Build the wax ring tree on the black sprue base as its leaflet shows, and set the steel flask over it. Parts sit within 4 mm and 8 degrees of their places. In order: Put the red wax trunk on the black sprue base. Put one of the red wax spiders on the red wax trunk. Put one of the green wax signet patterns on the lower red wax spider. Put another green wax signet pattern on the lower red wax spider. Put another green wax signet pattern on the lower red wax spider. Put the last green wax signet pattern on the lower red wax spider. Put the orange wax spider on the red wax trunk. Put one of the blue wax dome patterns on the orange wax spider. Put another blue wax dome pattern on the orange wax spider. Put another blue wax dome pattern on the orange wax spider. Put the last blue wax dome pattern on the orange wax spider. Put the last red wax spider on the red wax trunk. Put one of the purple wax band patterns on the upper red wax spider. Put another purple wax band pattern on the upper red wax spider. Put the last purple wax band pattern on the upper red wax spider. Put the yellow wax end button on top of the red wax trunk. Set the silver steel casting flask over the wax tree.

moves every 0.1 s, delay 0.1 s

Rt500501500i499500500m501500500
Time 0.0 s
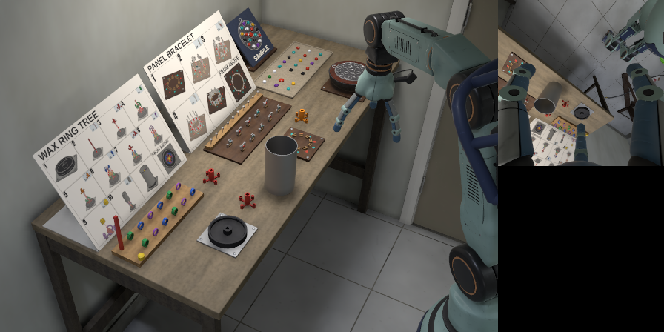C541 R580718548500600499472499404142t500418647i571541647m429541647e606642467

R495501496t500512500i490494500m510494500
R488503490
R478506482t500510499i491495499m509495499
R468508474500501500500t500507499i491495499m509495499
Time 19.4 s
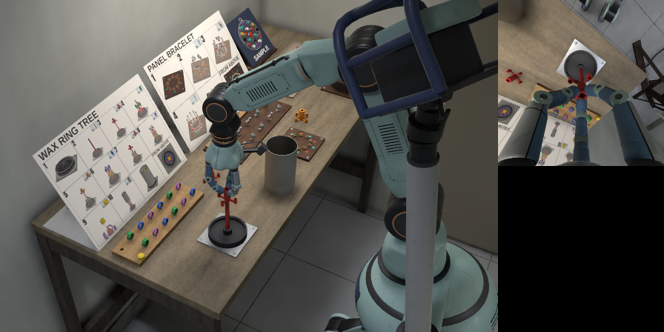C541 R493753526503600498458499409010t500488646i513508647m490507646e562646503

R500527500
R500529500500501501500
R500531500500501501500
R500531500
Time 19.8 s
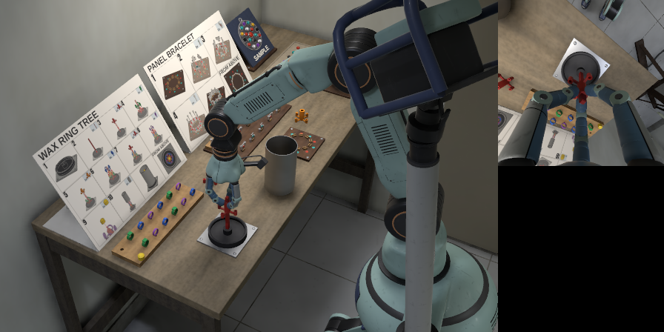C541 R493765526502600498457499410010t500488646i513508647m490507646e557649504

R501530500500500501500
R501527500
R500519500500500501500t500509496i485492491
R500512500
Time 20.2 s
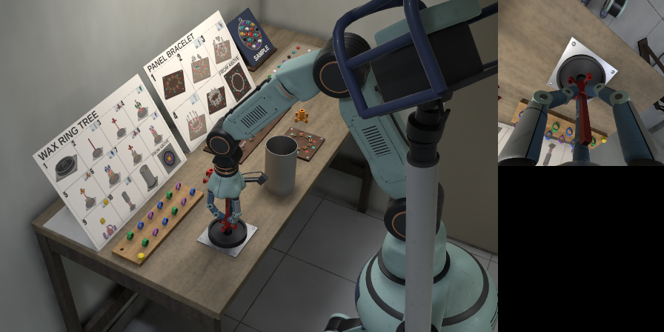C541 R493777526501600498457498410010t500488646i513508647m490507646e551652507

R500506500
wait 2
Rt500505498i492496496m507497497
Rt500500499i499500500m501500500
Rt500498500i502501500m498501500
Rt500496500i503502500m497502500
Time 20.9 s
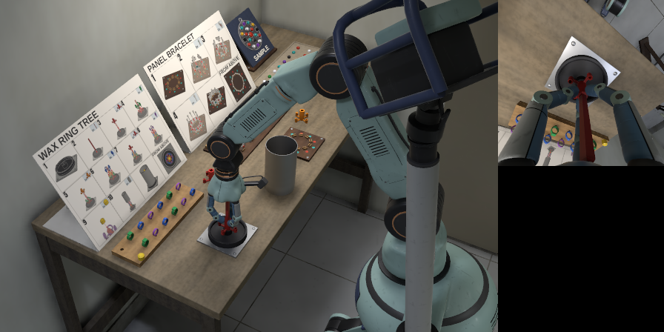C541 R493779526500600498457498410012t500487646i514508647m489507647e549654507

Rt500490500i507504499m491505499
Ri507504500
Ri503502500m494503500
hold
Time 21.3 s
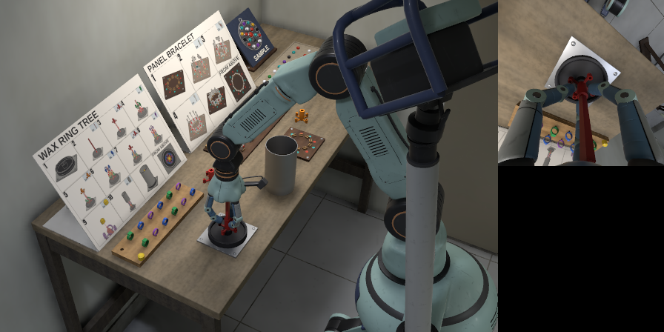C541 R493779526500600498457498410024t500480646i518511646m484510646e549654507

Ri499499500
hold
Rm500499500
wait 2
R500490500
R500478500
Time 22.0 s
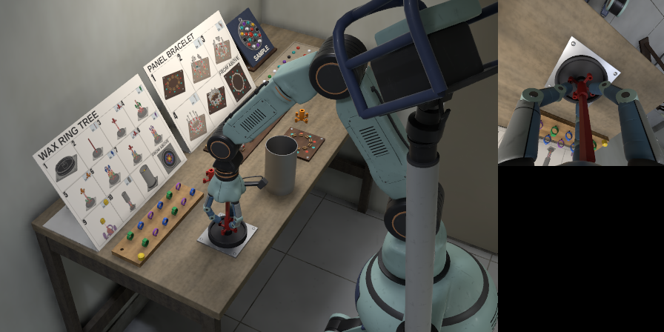C541 R493779526500600498457498410030t500477646i520511646m480511646e549654507

R501463500
R500454500
R499452500
R496459499500498500500t500504500i496498500m504498500
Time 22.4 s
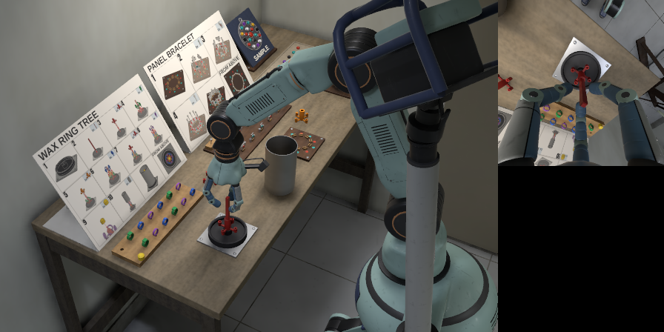C541 R493762526500600498457498410030t500477646i520511646m480511646e558649504

R484477495500492500500
R470495491500486500500t500504500i496498500m504498500
R457508487500480500500t500500501i499500500m501500500
R449514484501476500500t500503499i495497498m505498498
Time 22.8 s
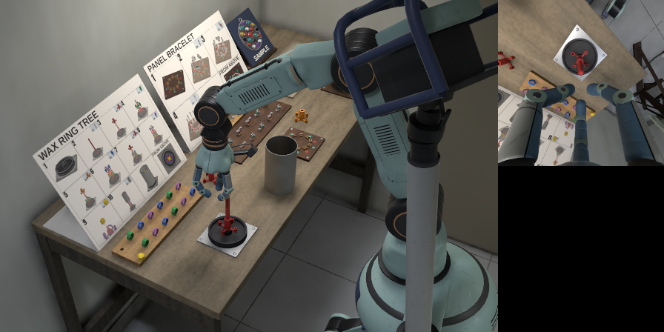C541 R484754523500600498471498404022t500481646i516509647m484509646e558648503

R447519484501474501500t500503500i498499500m502499500
R449523484501474501500t500504498i496497498m504497498
R450528485500474501500t500499501i501501501m498501501
R452532485500474501500t500503499i496498499m504498499
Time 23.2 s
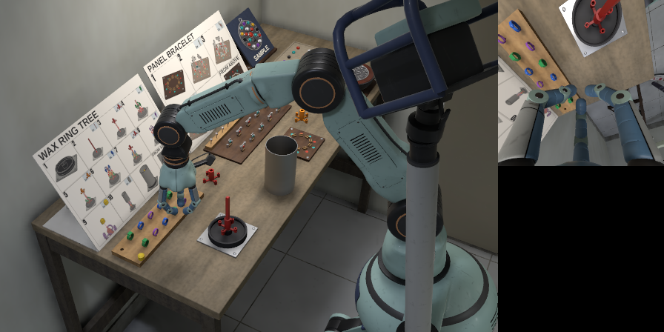C541 R462763516501600499509499400014t500484645i513507645m487507645e540659503

R455534486501474501500t500498501i502501501m498501501
R459531488501476502500t500503499i497498499m503498499
R468525490500482502500t500499501i502501501m498501501
R478517493500488501500i502501501
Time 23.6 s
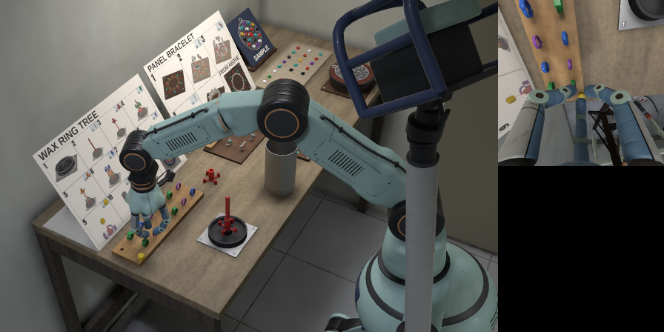C541 R443776511501600500544500410013t500485646i512507645m488507645e523676502

R488509497500493501500
hold
hold
hold
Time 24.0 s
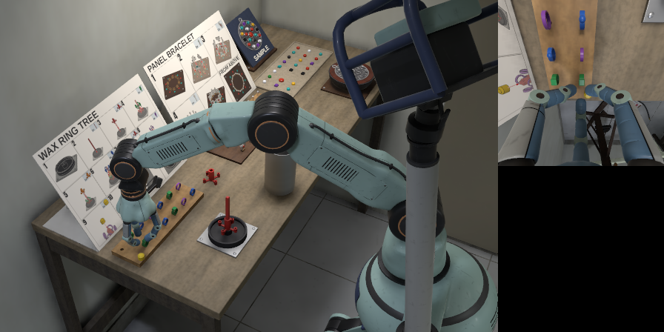C541 R439779509500600500551500414016t500484647i514508646m486508646e518683501

R503507504496500503500
R505514506493500505500
R504516505494500503500
R501515503497500501500t500505500i496498500m504498500
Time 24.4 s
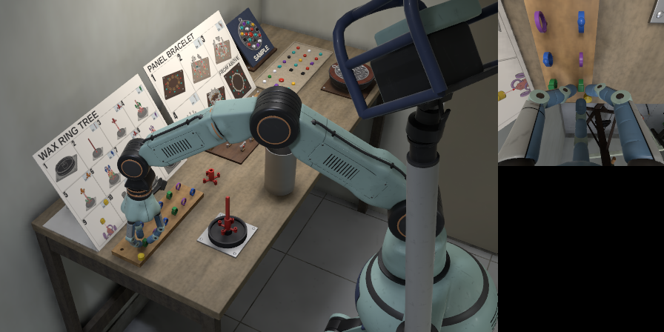C541 R440783511496600494551497414017t500484647i514508647m486508646e520682503

R499510500
R499503499t500505500i496497500m504498500
Rt500505500i496497500m504498500
R500500499t500505500i496497500m504498500
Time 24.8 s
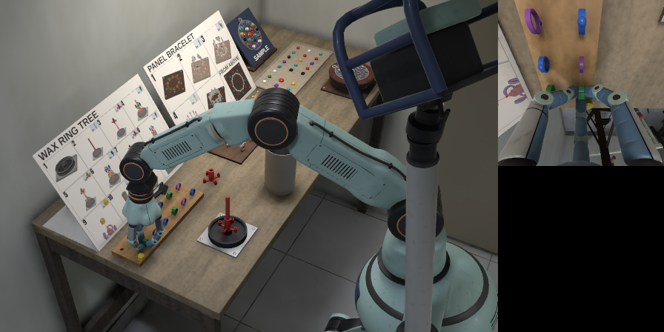C541 R440786511496600492551495414007t500489647i510506647m490506646e519683505

Rt500505500i495497500m504497500
R499500499t500501499i498499499m501499499
hold
R500500499
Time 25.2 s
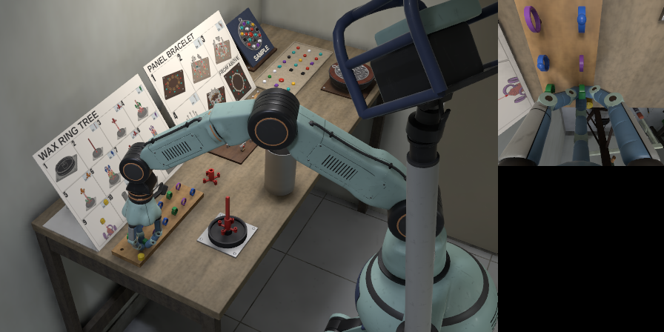C541 R440786510496600492551495414003t500491647i508505648m491505647e519683504

R500500499
hold
hold
R500495500
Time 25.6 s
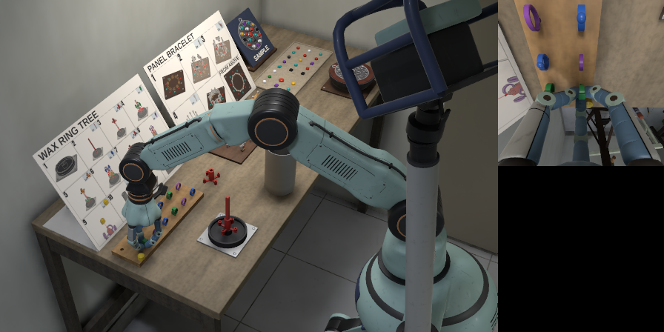C541 R440786510496600492551495414003t500491646i508505647m491505646e519683504

R500489500
R501482500
R503479500
R514482501500503499500
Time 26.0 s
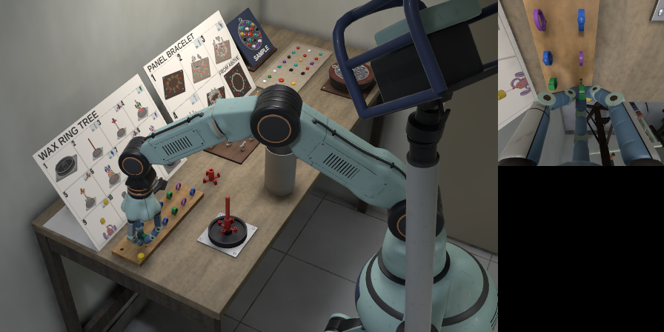C541 R440782510495600492551495414003t500491646i508505647m491505646e520681504

R526487502501507499500
R539491502502511498500
R548493502502513497500
R552494503502513497500
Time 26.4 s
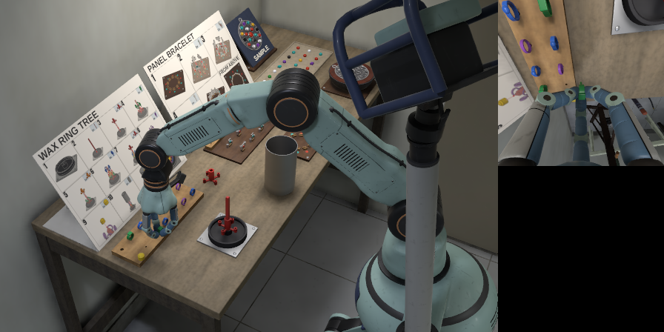C541 R453775511496600494541496409003t500491646i508505647m491505646e528671504

R554494503502514497500
R553494503502514497500
R551495504502513497500
R543500507502511498500
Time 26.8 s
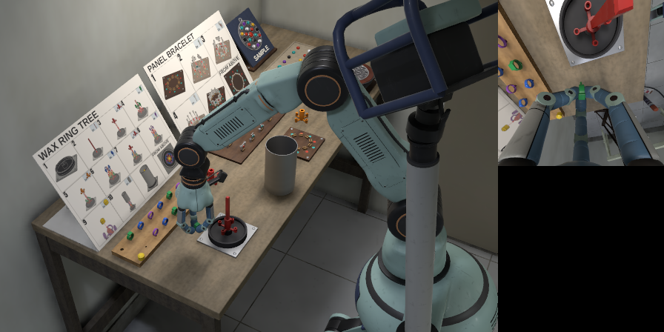C541 R476773512498600498521498402003t500491646i508505647m491505646e542657503

R534505511502510498500
R522510514502507498500i499499499
R512511513501503498500
R504507508
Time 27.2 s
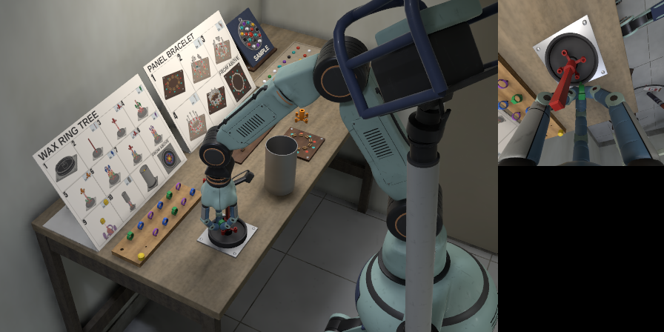C541 R489775517500600501509501400003t500491646i508505647m491505646e550652503

R501503503
hold
hold
R500500500497501502500
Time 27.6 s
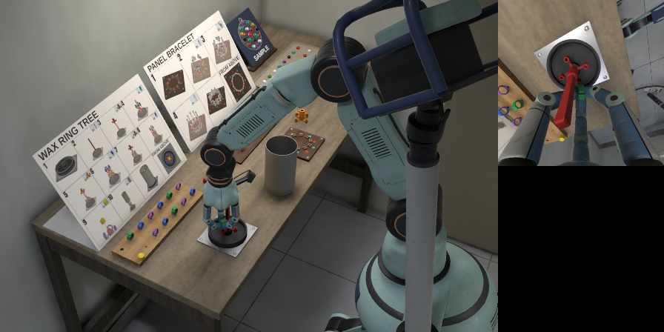C541 R490777518501600501509501400003t500491646i508504647m491505646e549653504

R499500501494501504500
R499500502493500505500
R498501502494500505500
R499502502495500504500
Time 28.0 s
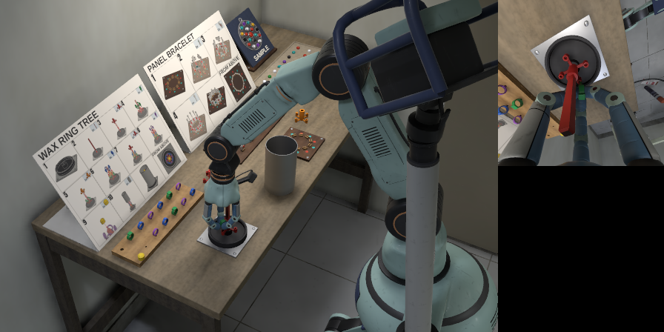C541 R489777519495600493508493401003t500491646i508504647m491505646e550653505

R499503502496500503500
R500505501
R500506500
Rm501500499
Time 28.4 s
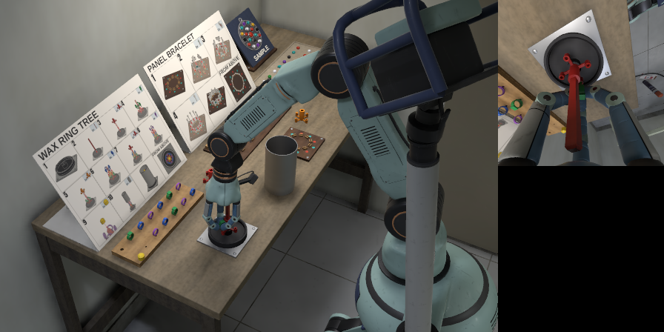C541 R489778519492599488508489401003t500491646i508504647m491505646e550653507

hold
hold
R500501500
R500503500i499500499
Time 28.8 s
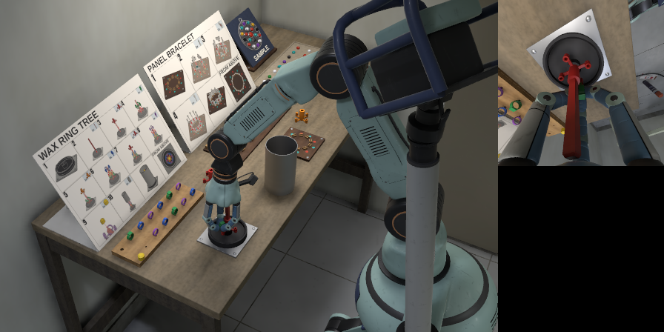C541 R489779519492599488508489401003t500491646i508504647m491505646e550653507

R500502499i499500500
Rt500499500i501501500m499501500
R499500499t500496500i503502500m497502500
Rt500494500i505503500m495503500
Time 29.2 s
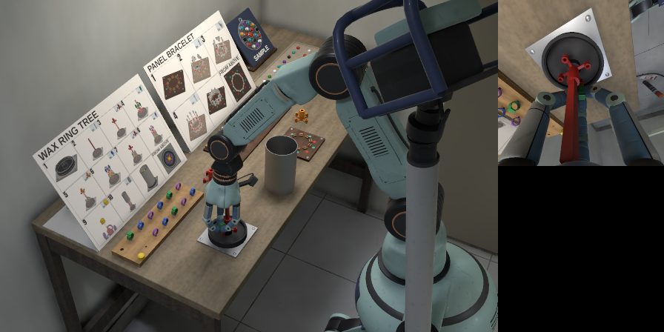C541 R489780519492599488508489401004t500491646i509505647m491506646e549654507

R498500499501499499500t500494500m497502500
R498500499502498498500m498501501
R497500497505496496500
R495500496508494494500
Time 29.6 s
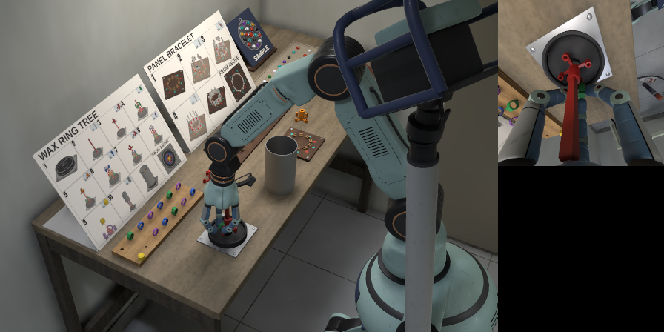C541 R488780518494599490510490401014t500485646i513507647m487508646e548654507

R494500496511491491500
R494500496513491489500i499500500
R494501498513496488500t500501500i498499499m501499499
R495502500511501489500t500504500i497498500m504498500
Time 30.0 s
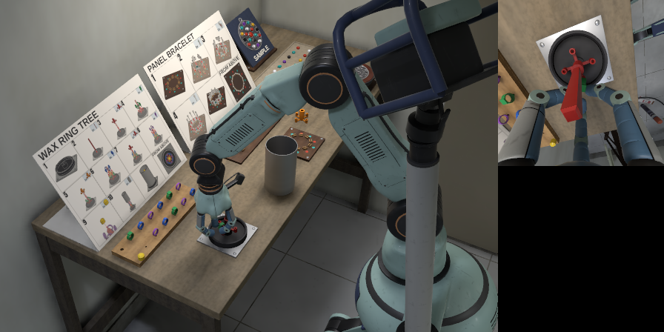C541 R486780517506600505521503402015t500484646i513508647m487508647e543657503

R495501502507502492500t500501500i499499500m501499500
R496500503503501496500t500503500i498499500m502498500
R496500503501498499500t500501499m501499499
R497500501500493500500t500502500m502499500
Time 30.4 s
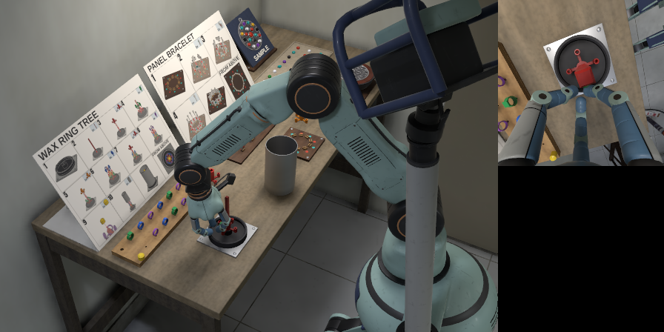C541 R484780519518597516521512403009t500487646i511506646m489506646e537661501

R502500495498486503500t500501500m501499500
R507499490495481505500t500500501
R510498491494482505500t500501500i499499500m501500500
R510499495494487504500t500501500i500500501m500501500
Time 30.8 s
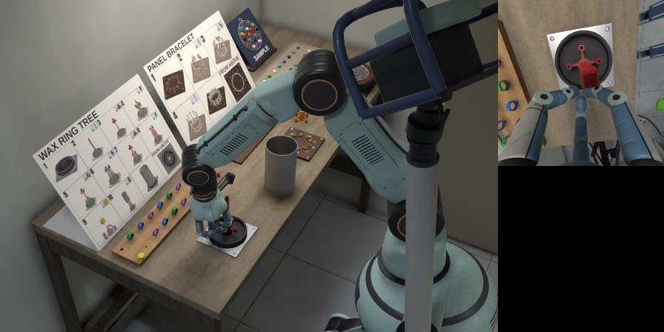C541 R486780516510598514541509409007t500488647i510506646m490505646e540659501

R508500499496493502500
R504500502
R502500503t500499500
R501500503i500500499
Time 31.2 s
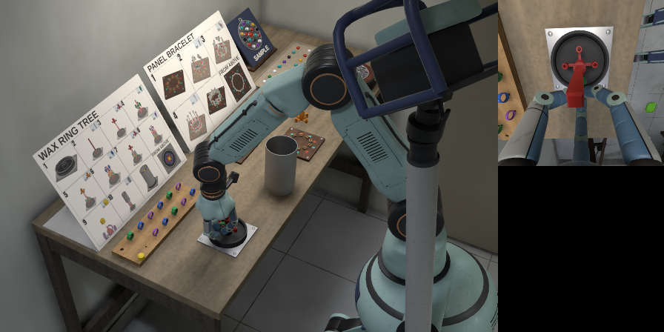C541 R488780516506599510549506413007t500489646i510506647m490506646e544656501

R501500502m500499500
hold
hold
hold
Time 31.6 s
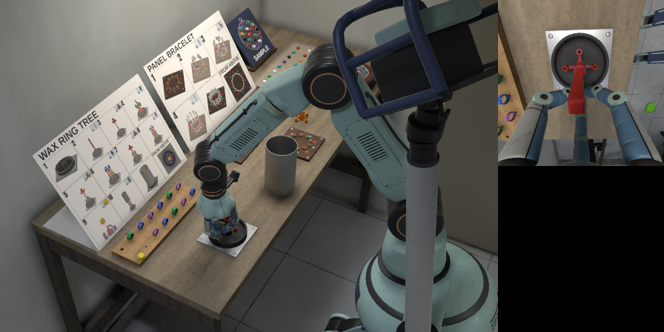C541 R489780516507599510549506413007t500488646i510506646m490506646e544656502

R497494494
R493489490t500495500i504502500m496503500
R485488490500500501500
R476490494499500501500
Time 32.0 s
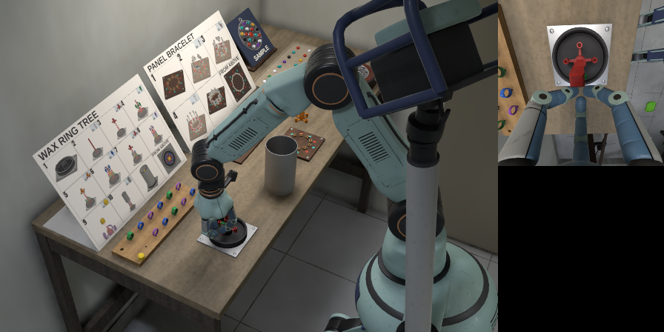C541 R486777514506599511549506413012t500486646i512507646m488507646e545655501

R463495499498499501500
R452499502497499501500
R446500504497499502500
R444500504497499503500
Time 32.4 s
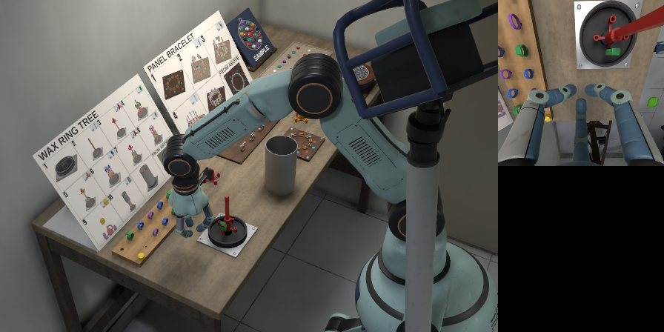C541 R472775513505600508549504413017t500483646i514508646m486508646e538661501

R444501503497499503500
R443503504497499502500
R445507504497499502500
R449510503497500503500
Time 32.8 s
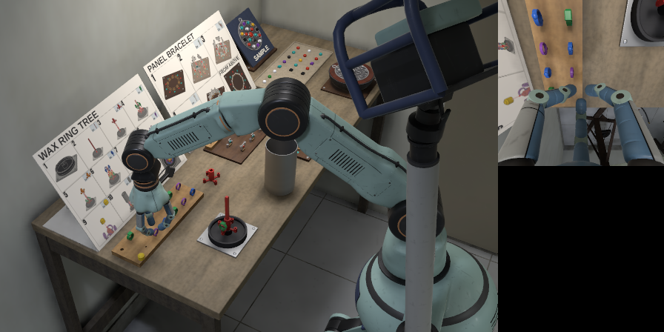C541 R444775515503600503551501414017t500483646i514508646m486508646e523676503

R462509503498500503500
R474506502
R487503501
hold
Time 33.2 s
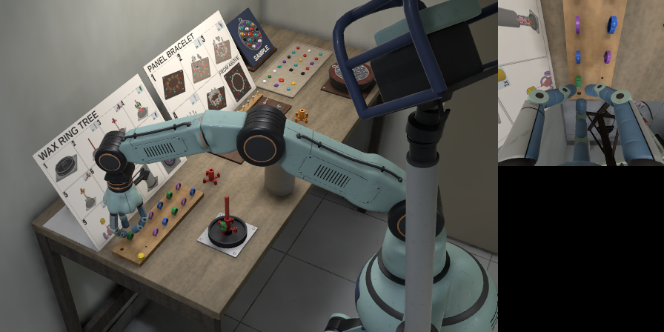C541 R429778515501600500551500414017t500483646i514508646m486508646e513694504

hold
hold
R501508504496499503500
R502515506492499504500
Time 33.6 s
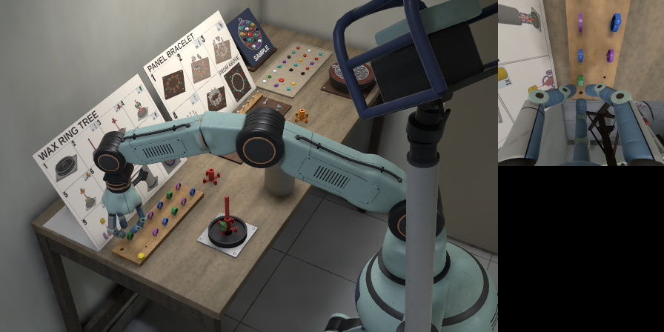C541 R429779515499600500551500414017t500483646i514508646m486508646e512695504

R502517505493500503500
R501516502497500502500t500505500i496498500m504498500
R500511500
R500504499t500505500i496498500m504497500
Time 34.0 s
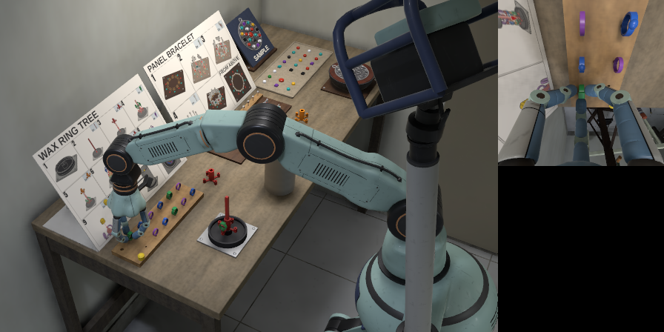C541 R430786517495600492552496415013t500486646i512507646m488508647e513695507

R500500499t500505500i496498500m504497500
R499499498t500505500i496498500m504497500
Rt500505500i496498500m505497500
R499500499t500501499i499499499m502499499
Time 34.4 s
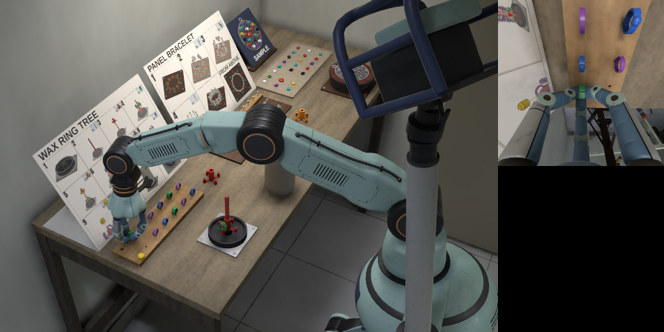C541 R429786516495600492552496415003t500491647i509505647m491505647e513695507

hold
R500500499
R500500499
hold
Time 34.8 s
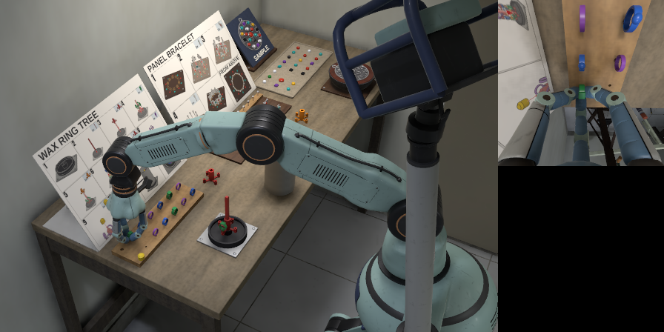C541 R429786516495600492552496415003t500491646i509505646m492505647e513695507

hold
R500495500
R500489500t500501500
R501481500500501500500
R504477501500504499500
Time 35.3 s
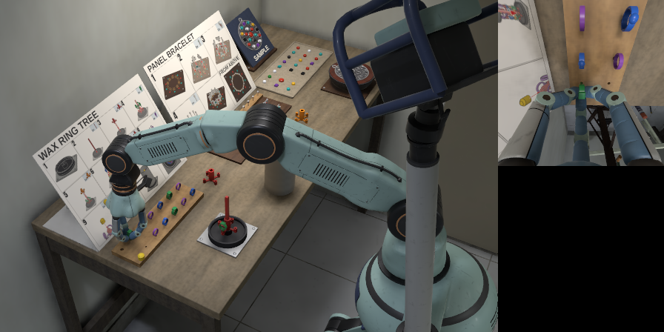C541 R429784516495600492552496414003t500491646i509505646m492505647e513694507

R514477504500515498500
R526482508500528497500
R536485512499538497500
R541488513499544496500
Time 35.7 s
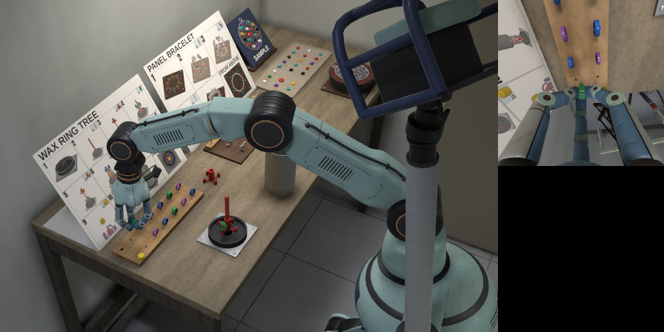C541 R435775518496600493531495405003t500491647i509505646m492505647e518684507

R543492514500546495500
R544496514500546495500
R544499514500546496500
R545500513500547496500
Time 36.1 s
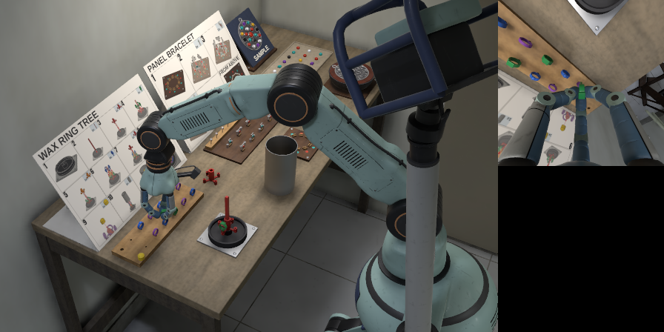C541 R454771524497600495465495407003t500491647i509505646m492505647e530669508

R546500513501547497500
R545500513501546497500
R542504510501542497500m501499499
R537508504501536497500
